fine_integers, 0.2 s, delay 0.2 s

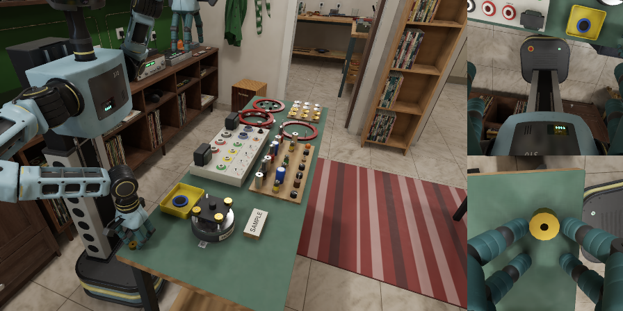R 335 -343 16, 0 0 -100, -98 21 0, 26, tips 18 -21 131, 19 21 131, -19 21 131, -19 -21 131. L 412 0 510, 0 0 -100, 0 -100 0, 112, tips 19 66 131, 19 -66 131, -19 -66 131, -19 66 131. Base. Camera 702 -811 680, -14 82 -56, 98 19 3
33484,-34320,1578,19682,-24454,55,2560,1830,-2106,13097,1857,2074,13142,-1857,2086,13118,-1857,-2089,13112,41181,-16,50996,-31391,2,5,11170,1855,6610,13104,1857,-6608,13104,-1857,-6609,13104,-1857,6614,13101,0,0,0

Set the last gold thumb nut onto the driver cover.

33495,-34317,1619,19683,-24456,56,565,1830,-1381,12917,1857,888,12820,-1857,968,12814,-1857,-971,12808,41176,-33,51000,-31388,3,-11,11170,1855,6610,13104,1857,-6608,13104,-1857,-6609,13104,-1857,6613,13101,3,0,3
